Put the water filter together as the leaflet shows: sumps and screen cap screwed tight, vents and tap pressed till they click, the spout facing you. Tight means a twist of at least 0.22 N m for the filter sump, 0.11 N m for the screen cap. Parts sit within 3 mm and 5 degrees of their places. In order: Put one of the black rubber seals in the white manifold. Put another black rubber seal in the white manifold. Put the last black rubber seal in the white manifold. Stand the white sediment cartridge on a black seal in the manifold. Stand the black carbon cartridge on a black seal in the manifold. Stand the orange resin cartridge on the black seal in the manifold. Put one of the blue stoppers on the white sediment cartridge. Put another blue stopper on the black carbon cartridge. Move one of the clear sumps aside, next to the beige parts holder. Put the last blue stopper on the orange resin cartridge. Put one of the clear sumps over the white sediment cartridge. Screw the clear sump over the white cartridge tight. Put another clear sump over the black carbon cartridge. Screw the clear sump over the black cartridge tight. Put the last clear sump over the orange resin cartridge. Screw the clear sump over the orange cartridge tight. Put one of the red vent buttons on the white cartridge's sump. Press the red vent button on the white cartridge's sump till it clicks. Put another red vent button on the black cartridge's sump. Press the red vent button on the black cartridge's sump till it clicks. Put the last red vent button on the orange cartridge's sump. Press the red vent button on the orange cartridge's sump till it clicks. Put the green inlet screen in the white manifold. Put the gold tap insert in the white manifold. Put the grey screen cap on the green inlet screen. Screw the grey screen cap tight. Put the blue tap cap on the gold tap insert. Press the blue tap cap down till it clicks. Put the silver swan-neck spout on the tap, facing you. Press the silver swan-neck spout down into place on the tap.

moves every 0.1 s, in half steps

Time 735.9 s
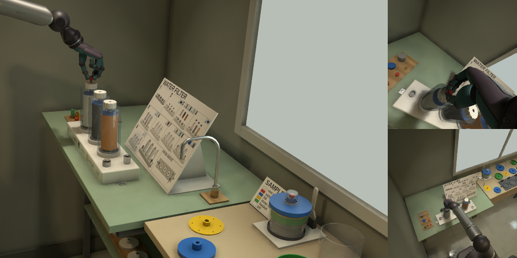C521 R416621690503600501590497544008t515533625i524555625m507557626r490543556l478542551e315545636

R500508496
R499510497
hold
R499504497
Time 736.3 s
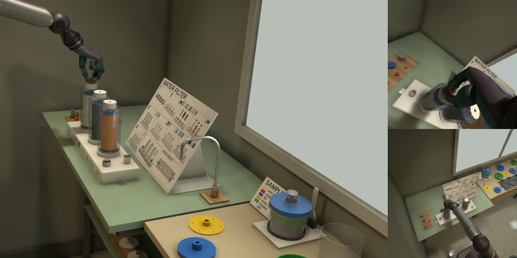C521 R416622690503600501590497545008t515533625i524555625m507557626r490543556l478542551e315545636

hold
hold
R499500497500498500500t501510497i499495498m499494497
R499498497t500504499i500498499m500498499
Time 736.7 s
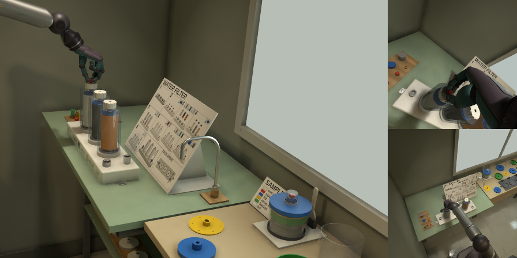C521 R416623690503600501589497545008t515533625i524555625m507557626r490543556l478542551e316545636

R497494496t500499500i500501500m500501500
R496488494t500497500i500504500m500503500
R496484494503502499500t500495500i500505500m500505500
R496484495t500504499i499499500m500498499r500497510l501497509
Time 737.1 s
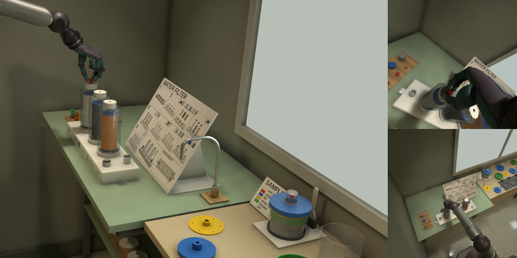C521 R415621690503600502589497545016t515529625i524559625m507561626r490543556l478541551e315545635

R497488496t501510498i499495499m500495498r500497509l501498508
Rt501515496i498493498m499492497r500499504l501499504
R499496497500498500500t500501500i500499500m499500500r500500503l500500502
R499500497t500501500i500499500m500500501r500500501l500500501
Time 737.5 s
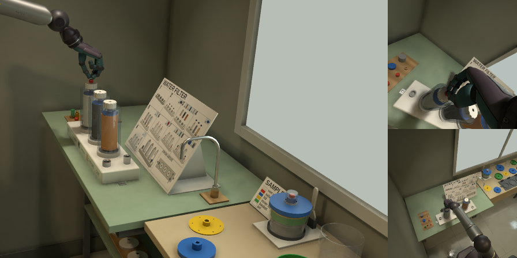C521 R415620690503600502589496545001t515539623i523554625m506555624r490540564l479539558e315545635

R497506496t500496502i501503501m500503502r500500503l500500502
R497510496t500501500i500500499m500499500r500500501
R499510497t500497501i500502501m500501501
Rt500499501
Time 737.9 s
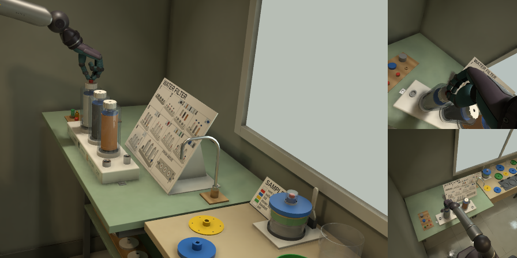C521 R415621690503600502589496545004t515537624i523556625m506555624r490540566l479539560e315545635

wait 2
Rm501503502
hold
Rm501504502
R496502498m500504502
R495490504
R492480516m500504503
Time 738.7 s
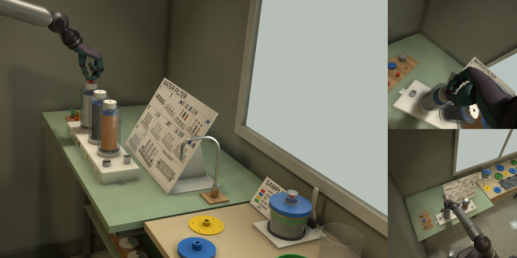C521 R415621690503600502589496545005t515537625i523556626m506557625r490540566l479539560e315545635

R488480541
R482494565500498500500t500495500i500506500m500504500
R478528587499496502500t500489500i500512500m500509498
R476560600501494503500
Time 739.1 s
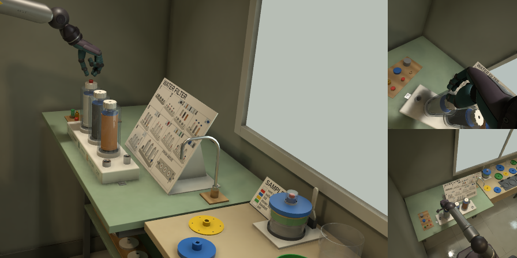C521 R413619698503600502589497546011t515534625i523559626m507561627r490540566l479539560e314547640

R479588597499494502500t500493500
R484604588499494502500e513554581
R486612580
R484616579499496502500
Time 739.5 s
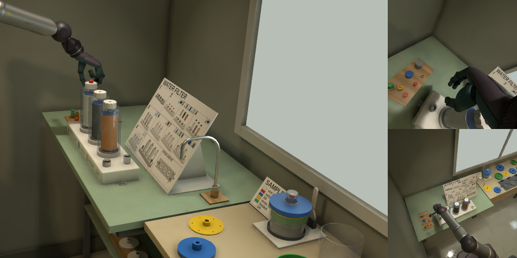C521 R409637717501600501587499549028t515526625i523568626m507568625r490540566l479539560e317556654

R481614580499496502500
R480614582499494502500
R482614579
R483610572502496501500
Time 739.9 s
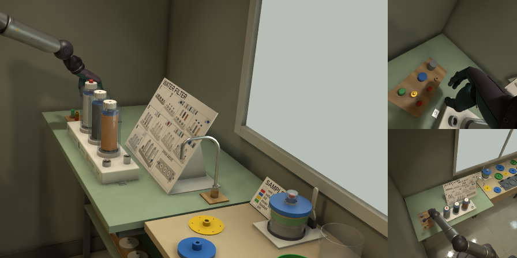C521 R406658732500600499586500552028t515525625i523568626m507568625r490540566l479539560e320568667

R486598554
R491580536
R495550518
R496524507
